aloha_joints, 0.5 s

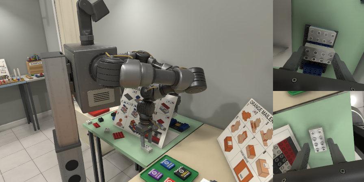R joints 81 11 -126 136 -68 -33 106, 272 -159 47, 0 0 -100, -96 -27 0, 42. L joints 83 -6 -108 58 -72 4 80, 567 5 78, 0 0 -100, 97 26 0, 63. Torso joints 783. Base. Camera -149 -932 652, 41 85 -33, 89 -45 -4
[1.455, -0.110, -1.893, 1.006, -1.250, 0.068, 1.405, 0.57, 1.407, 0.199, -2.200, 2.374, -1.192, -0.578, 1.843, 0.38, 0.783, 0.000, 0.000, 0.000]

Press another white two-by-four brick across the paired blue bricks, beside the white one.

[1.444, -0.113, -1.894, 0.990, -1.243, 0.065, 1.407, 0.48, 1.407, 0.198, -2.200, 2.374, -1.192, -0.577, 1.844, 0.38, 0.783, 0.000, 0.000, 0.000]
